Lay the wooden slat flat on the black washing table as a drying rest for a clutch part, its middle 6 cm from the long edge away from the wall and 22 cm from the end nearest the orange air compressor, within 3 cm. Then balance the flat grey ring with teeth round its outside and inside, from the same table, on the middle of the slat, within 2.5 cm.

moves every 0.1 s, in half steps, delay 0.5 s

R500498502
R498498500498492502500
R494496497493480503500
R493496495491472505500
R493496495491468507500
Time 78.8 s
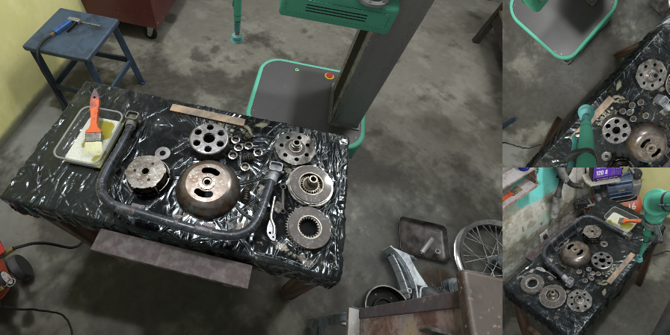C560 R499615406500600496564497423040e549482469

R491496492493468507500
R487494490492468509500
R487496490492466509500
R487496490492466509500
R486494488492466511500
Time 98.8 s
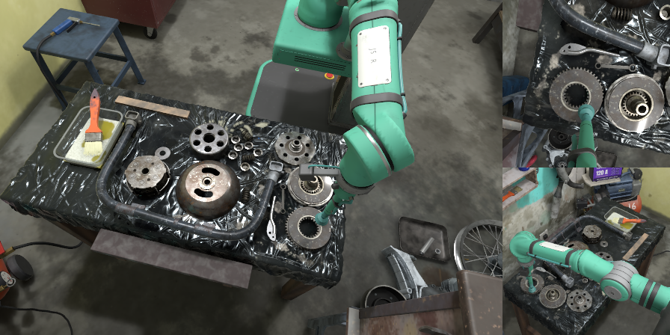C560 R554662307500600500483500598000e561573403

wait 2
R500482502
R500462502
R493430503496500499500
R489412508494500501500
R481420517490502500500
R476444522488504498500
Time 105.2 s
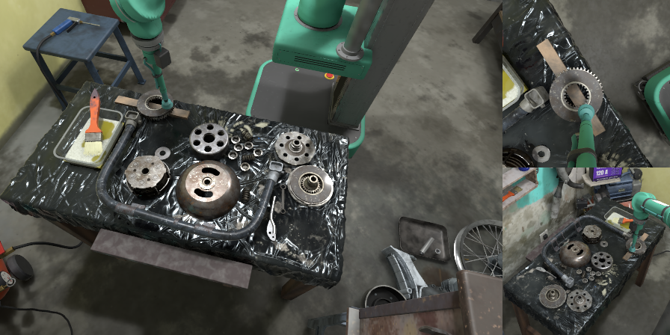C560 R449659391500600500557500582000e517547448

hold
hold
hold
hold
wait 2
R502496502
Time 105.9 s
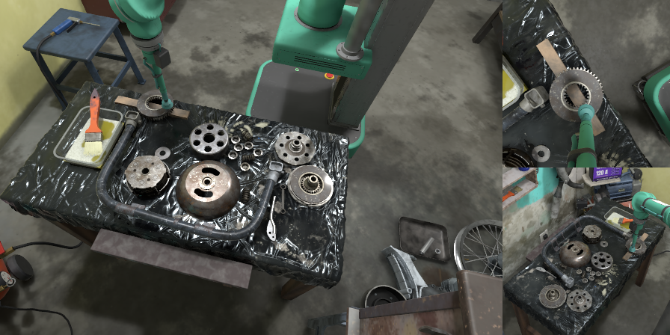C560 R449659391500600500557500582000e517547448

R502488502498500502500
R502476502495500503500
R502456502491500509500
R505434505484500514500
R509420508477500517500
R514416512475500516500
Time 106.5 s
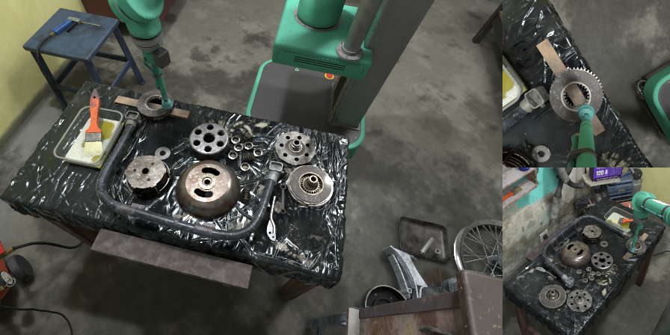C560 R449659391500600500557500582040e518547449

R518416515475500518500
R519420517475500518500
R523422520475500518500
R525430522472500520500
R525442520472500520500
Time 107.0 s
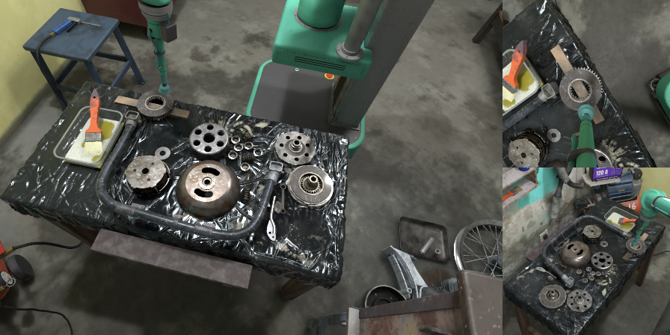C560 R451642392487598483556521580040e531534462

R521456518472500520500
R514470512475500518500
R505486509484500512500
hold
hold
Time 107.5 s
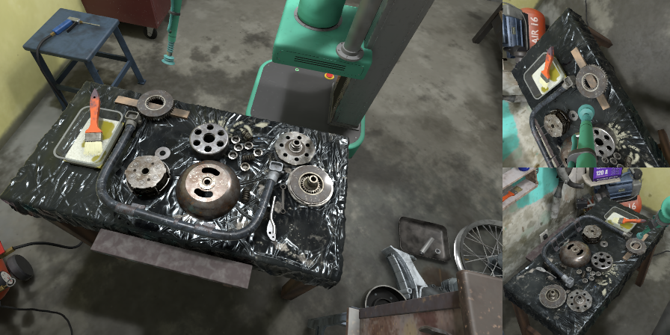C560 R457623397470587460549550571040e553525481

hold
hold
hold
hold
hold
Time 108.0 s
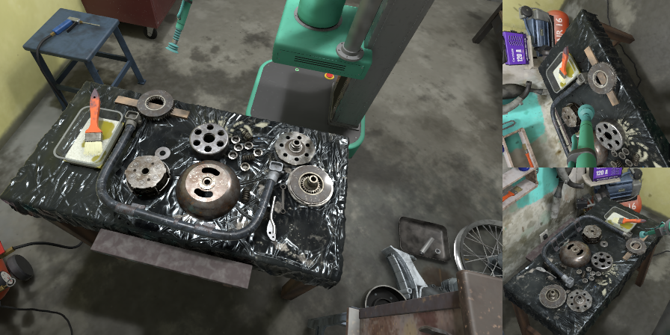C560 R459619399463578449544563564040e562527488

hold
hold
hold
hold
hold
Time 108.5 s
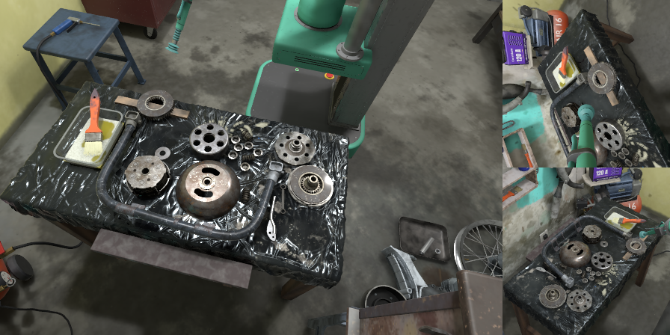C560 R458619399463578450544563564040e562527487

hold
hold
hold
hold
hold
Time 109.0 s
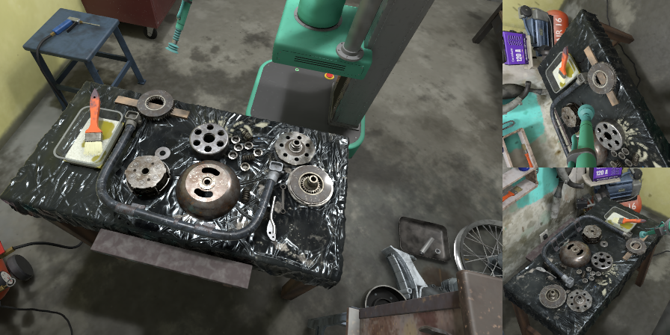C560 R458619399463578450544563564040e562527487

done
